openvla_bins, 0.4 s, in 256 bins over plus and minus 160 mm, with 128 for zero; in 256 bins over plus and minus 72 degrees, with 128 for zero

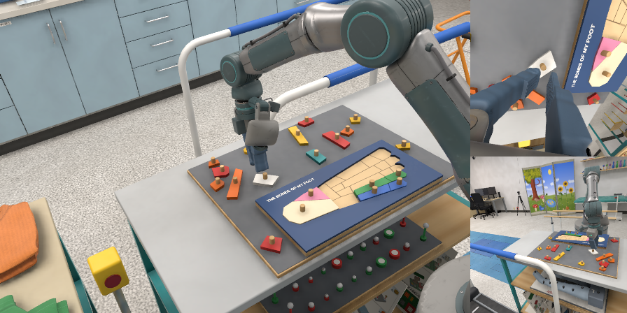R 64 22 1055, 20 90 38, 33 31 -89, 16. Base. Camera 1508, -11 -81 -58

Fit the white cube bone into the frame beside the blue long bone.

128 129 129 128 128 128 47 128 128 128
